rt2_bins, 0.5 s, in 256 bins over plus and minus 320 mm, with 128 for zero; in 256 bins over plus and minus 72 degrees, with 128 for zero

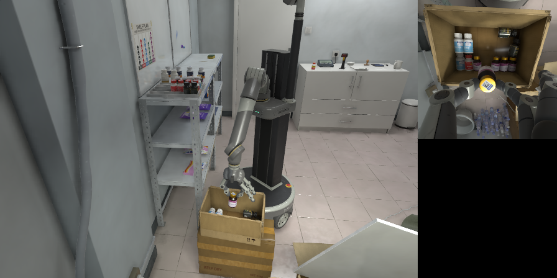R 567 318 664, 0 0 -100, -62 78 0, 30, tips 0 -28 176, 30 111 168, 0 26 178, -30 111 168. Base. Camera 1325 1140 1577, -53 -72 -46, -80 60 -3

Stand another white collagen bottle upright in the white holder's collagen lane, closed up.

0 126 119 148 129 128 117 231 128 130 128 128 126 129 128 125 127 128 126 129 128 128 128
